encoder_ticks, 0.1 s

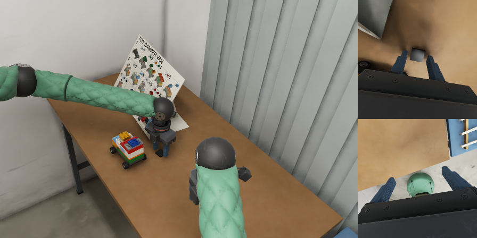R joints 63 36 -63 109 -108 106 -115, 732 -105 255, 0 0 -100, 0 -100 0, 110. L joints 53 46 -66 86 66 -83 55, 825 349 21, -1 -1 -100, 34 -94 0, 46. Torso joints 728. Base. Camera 407 -499 993, 38 66 -65, 89 -46 5
2765,2453,1330,3284,814,3253,742,110,2647,2575,1295,3027,2794,1098,2678,46,728,0,0,2048

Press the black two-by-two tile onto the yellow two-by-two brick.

2765,2453,1330,3284,814,3253,742,110,2644,2572,1294,3022,2790,1103,2676,46,728,0,0,2048
